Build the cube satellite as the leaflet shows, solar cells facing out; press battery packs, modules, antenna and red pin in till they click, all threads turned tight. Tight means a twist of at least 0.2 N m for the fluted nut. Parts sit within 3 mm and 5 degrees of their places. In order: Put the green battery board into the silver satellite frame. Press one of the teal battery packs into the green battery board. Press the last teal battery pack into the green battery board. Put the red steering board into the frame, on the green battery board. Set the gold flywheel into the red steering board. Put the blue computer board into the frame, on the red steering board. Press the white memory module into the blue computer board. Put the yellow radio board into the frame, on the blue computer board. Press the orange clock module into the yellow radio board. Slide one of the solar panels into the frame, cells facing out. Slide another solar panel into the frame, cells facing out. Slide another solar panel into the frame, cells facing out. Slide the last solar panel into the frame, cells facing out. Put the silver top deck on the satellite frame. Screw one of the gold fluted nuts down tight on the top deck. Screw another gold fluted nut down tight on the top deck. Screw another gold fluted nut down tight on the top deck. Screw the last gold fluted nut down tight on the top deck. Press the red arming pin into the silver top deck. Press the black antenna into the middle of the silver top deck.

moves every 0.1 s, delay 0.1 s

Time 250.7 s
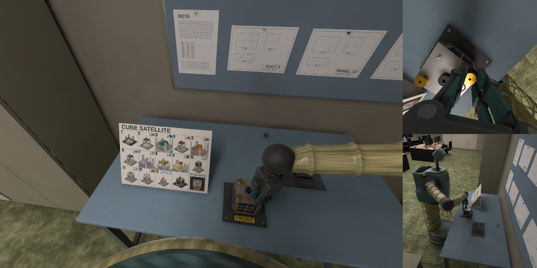C543 R556655325500600500524500403019e664561288

R499499500500486500510
R499499500500471500507
R499499500500460500500e501498499
R500500500500452500500
R500500500500449500500
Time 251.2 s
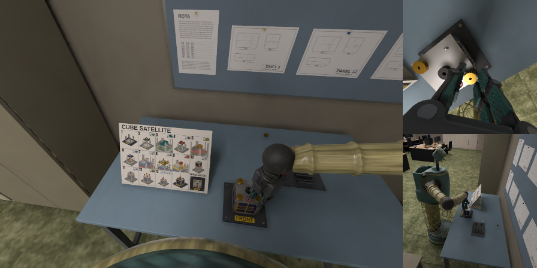C543 R556655325500600500551500414026e663560288

R500499500500450500500e501497499
R500499500500449500500
R500500500500449500500
R500500500500449500500e498497501
R499500500500449500500
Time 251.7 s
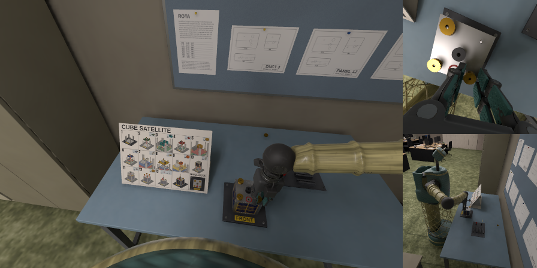C543 R556655325500600500600500494026e663557288

R499500500500448500500e500497500
R500500500500449500500
R500500500500450500500e498497501
R500499500500449500500
R500500500500448500500e498496501
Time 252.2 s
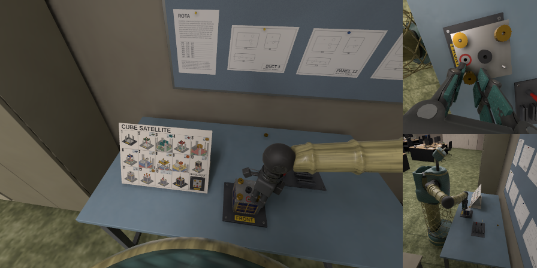C543 R556655325500600500561500579026e662556288

R499500500500448499500
R499499500500449500500e498497501
R499499500500450500500
R500500499500449500500e498498501
R500500500500448500500
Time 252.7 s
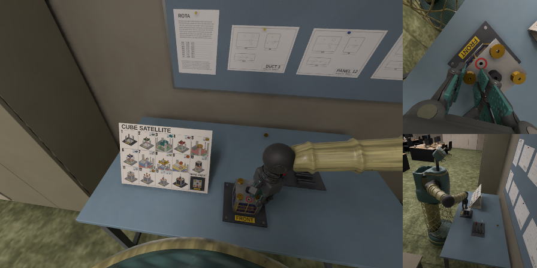C543 R556654325500600500459500591026e661553288

R500500500500448500500e499497500
R499500500500449500500
R499500500500451500500e499497501
R500499500500458500500
R500499500500469500485
